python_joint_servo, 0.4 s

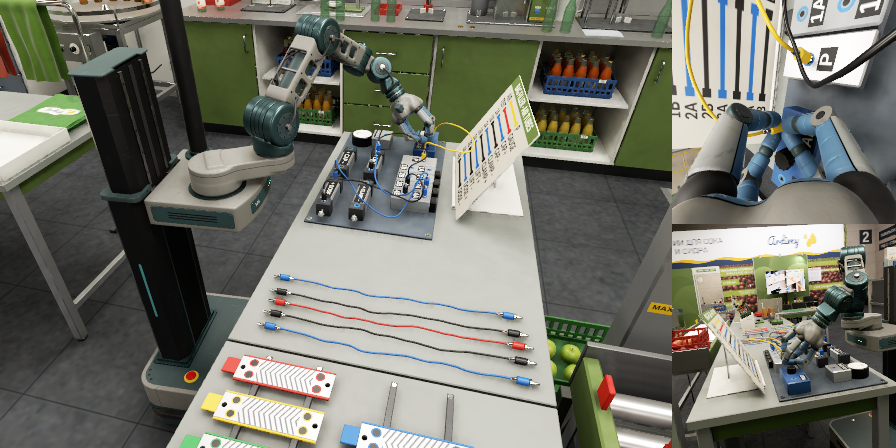R joints -28 -33 40 91 50 30 -109, 625 352 926, 64 -23 -73, -49 61 -62, 9, tips 0 -19 156, 9 0 151, 0 9 151, -19 0 156. Torso joints 567. Base. Camera 572 -1043 1584, -14 80 -59, 99 17 -1
arm.servo_j([-0.486, -0.578, 0.694, 1.580, 0.881, 0.516, -1.897])
arm.gripper.move(0.009)
arm.move_thumb(0.000, -0.019, 0.156)
arm.move_index(0.009, 0.000, 0.151)
arm.move_middle(0.000, 0.009, 0.151)
arm.move_ring(-0.019, 0.000, 0.156)
torso.move(0.567)
base.move(0.000, 0.000, 0.000)

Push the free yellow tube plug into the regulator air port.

arm.servo_j([-0.490, -0.574, 0.677, 1.573, 0.890, 0.535, -1.920])
arm.gripper.move(0.000)
arm.move_thumb(0.002, -0.004, 0.148)
arm.move_index(-0.004, 0.000, 0.143)
arm.move_middle(0.000, -0.003, 0.143)
arm.move_ring(0.000, -0.009, 0.146)
